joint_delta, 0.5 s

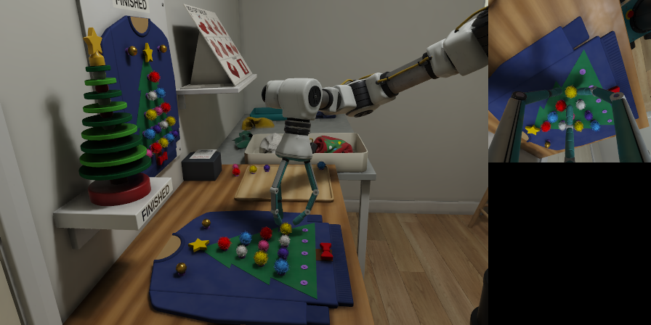R joints 56 36 -60 102 -115 87 116, 514 -38 877, 13 22 -97, -49 86 13, 36, tips 0 -25 200, 21 13 199, -21 13 200. Torso joints 386. Base. Camera 466 717 1281, 17 -93 -32, -98 -16 -6

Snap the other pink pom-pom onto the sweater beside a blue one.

R482611562490530457568500t500500500i500500500m500500500 B500500500
